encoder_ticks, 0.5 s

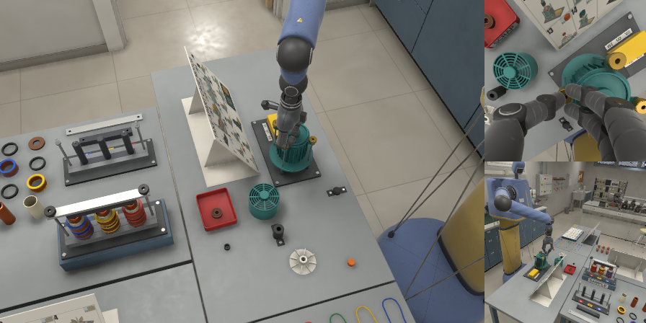R joints 98 48 -119 112 -66 -3 -79, 675 -299 204, 0 0 -100, -63 -77 0, 0, tips 0 -11 176, 15 9 178, -15 9 178. Torso joints 893. Base. Camera 1033 484 1357, -15 -54 -83, -96 27 0
3164,2594,692,3323,1291,2010,1154,0,0,-11,176,15,9,178,-15,9,178,893,0,0,2048

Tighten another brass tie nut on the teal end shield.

3127,2604,743,3319,1258,1993,1775,0,0,-3,172,15,2,175,-15,3,175,894,0,0,2048
